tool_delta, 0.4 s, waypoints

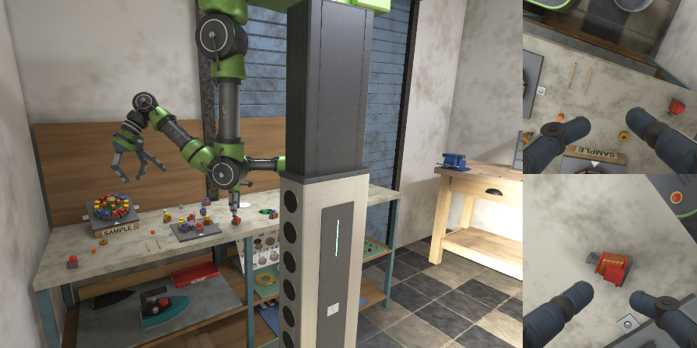R -114 434 1180, 5 99 9, -11 10 -99, 66, tips 0 -21 146, 12 104 128, -12 22 147. L -423 220 888, 0 100 0, -72 0 -69, 66, tips 0 21 145, 12 -104 128, -12 -21 147. Base. Camera 519, 0 23 97, 100 1 0

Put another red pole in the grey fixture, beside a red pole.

R499503541500500500499t500500500i500500500m500500500 L500501500500500500499t500501500i500501501m500500500
